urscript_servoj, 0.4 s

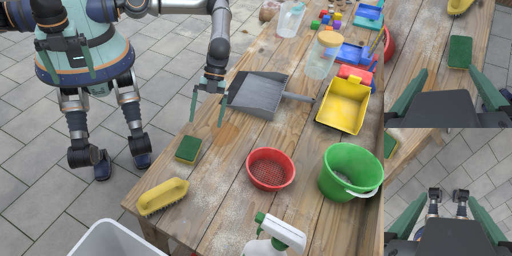R joints 124 3 -96 72 -56 97 -111, 410 30 299, 0 0 -100, 0 -100 0, 80. L joints 38 85 -41 107 93 -56 -5, 468 377 97, 47 -29 -83, -42 -91 8, 80. Torso joints 230. Camera 1026 183 731, -64 17 -75, 25 97 1
servoj([2.1687, 0.0528, -1.6721, 1.2588, -0.9818, 1.6915, -1.9299]) # right
rq_move(0) # right
servoj([0.6665, 1.4780, -0.7096, 1.8684, 1.6187, -0.9821, -0.0891]) # left
rq_move(0) # left
set_torso([0.230])

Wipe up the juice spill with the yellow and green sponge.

servoj([2.1713, 0.0514, -1.6703, 1.2539, -0.9797, 1.6960, -1.9318]) # right
servoj([0.8378, 1.3924, -0.9197, 1.8884, 1.5655, -0.8669, -0.1790]) # left
set_torso([0.229])
